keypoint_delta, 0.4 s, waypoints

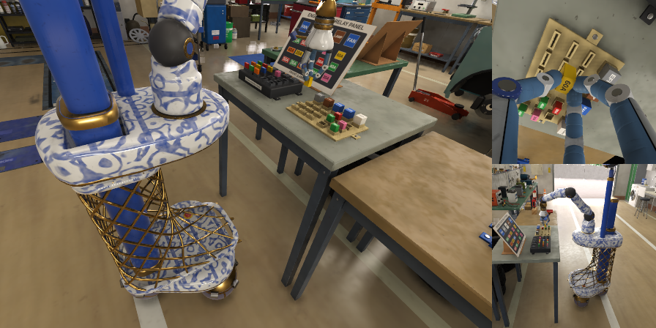R 250 276 843, 0 100 -1, 85 0 53, 7, tips 0 -23 146, 5 3 146, -4 3 146. Base. Camera 1254, 4 63 77, 100 -7 0

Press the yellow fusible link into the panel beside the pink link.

R468500594481501492517500513t500527485i469482470m531482469 B500500500
